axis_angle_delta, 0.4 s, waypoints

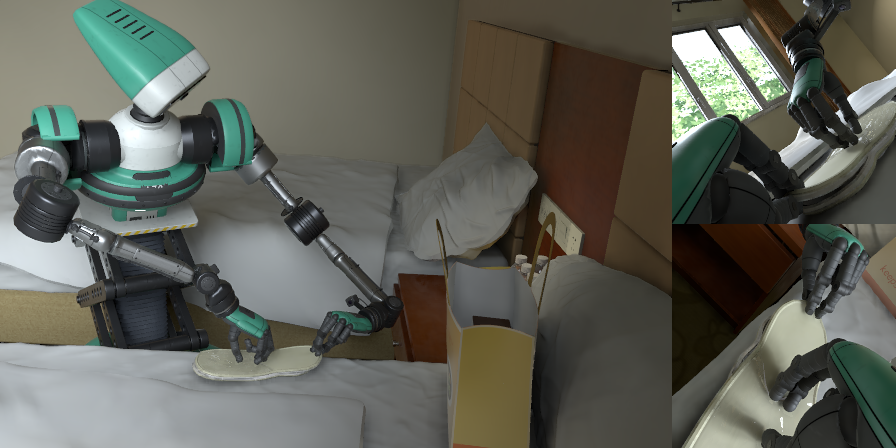R 506 104 31, -2 -5 -100, 32 94 -5, 24, tips 15 27 124, 24 66 126, 6 64 125, -10 40 66, -21 39 59. L 549 253 35, 16 -78 -61, -13 59 -79, 0, tips 15 -35 124, 23 -47 125, 6 -46 125, -10 -43 56, -22 -42 51. Camera 1709 -419 819, -81 49 -34, 50 86 5

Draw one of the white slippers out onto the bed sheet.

right position: -0.1 -0.2 -0.2; rotation: -0.92 0.39 -0.10 0.4; gripper: 2.4; thumb: 0.0 -0.2 0.0; index: -0.1 -0.4 -0.2; middle: 0.0 0.2 0.1; ring: 0.0 0.0 0.0; little: 0.0 0.0 0.0
left position: 0.0 -0.1 0.0; rotation: 0.76 -0.22 0.61 0.4; thumb: 0.5 -3.9 -2.1; index: -0.7 1.8 -1.0; middle: -0.3 1.9 -1.3; ring: 0.0 0.1 0.1; little: 0.0 0.0 0.0
